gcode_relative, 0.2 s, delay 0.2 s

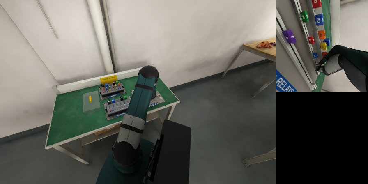R 75 -634 830, -47 -45 -76, 69 -72 0, 0, tips 15 38 124, 17 54 126, 7 43 70. Base. Head -68 46. Camera -30 98 1618, 26 -64 -72, -93 -38 0

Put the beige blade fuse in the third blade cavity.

G91 G1 X-0.3 Y0.6 Z6.0
M100 (middle) 0.0 0.0 -1.9
